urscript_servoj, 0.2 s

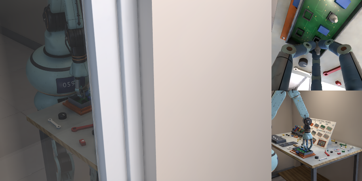R joints 8 16 131 4 23 -24, 332 -47 65, 1 1 -100, 97 23 1, 8, tips 0 -11 146, 11 6 146, -11 5 146. Torso joints 251. Base. Camera 1956 -633 905, -80 41 -44, 47 88 -4
servoj([0.1350, 0.2787, 2.2945, 0.0677, 0.4085, -0.4246])
rq_move(241)
set_thumb([0.000, -0.011, 0.146])
set_index([0.011, 0.006, 0.146])
set_middle([-0.011, 0.005, 0.146])
set_torso([0.251])
set_base([0.000, 0.000, 0.0000])

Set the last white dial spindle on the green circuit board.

servoj([0.1492, 0.2774, 2.3163, 0.1383, 0.3700, -0.4959])
rq_move(255)
set_thumb([0.000, -0.006, 0.144])
set_index([0.002, 0.002, 0.142])
set_middle([-0.001, 0.003, 0.142])
